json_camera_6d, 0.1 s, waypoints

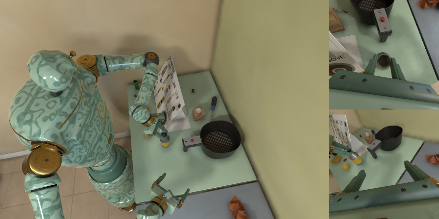R 46 324 839, 51 -30 81, 83 44 -36, 110. L -4 135 1037, 58 60 55, -32 79 -52, 35. Base. Camera 1071, -8 -57 -82
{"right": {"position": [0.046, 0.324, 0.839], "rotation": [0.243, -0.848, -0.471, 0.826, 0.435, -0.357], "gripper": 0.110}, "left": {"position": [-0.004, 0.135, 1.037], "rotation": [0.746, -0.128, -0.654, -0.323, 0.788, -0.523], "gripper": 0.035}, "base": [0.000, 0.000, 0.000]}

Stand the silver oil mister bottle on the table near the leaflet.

{"right": {"position": [0.047, 0.324, 0.839], "rotation": [0.241, -0.847, -0.474, 0.826, 0.435, -0.357], "gripper": 0.110}, "left": {"position": [-0.005, 0.139, 1.042], "rotation": [0.745, -0.126, -0.655, -0.327, 0.788, -0.522], "gripper": 0.023}, "base": [0.000, 0.000, 0.000]}
